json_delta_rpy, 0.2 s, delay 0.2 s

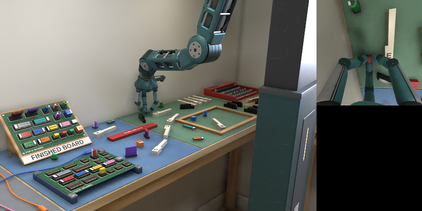R 499 -118 21, 7 -8 -99, -75 65 -10, 5, tips 0 -12 152, 10 6 152, -7 4 150. Base. Camera -404 1022 469, 57 -77 -28, -80 -60 2

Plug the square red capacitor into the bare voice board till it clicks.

{"arm": {"position": {"x": 0.1, "y": 0.0, "z": 5.9}, "grip": 0.00, "index": {"index_x": 0.0, "index_y": 0.0, "index_z": -1.1}}}
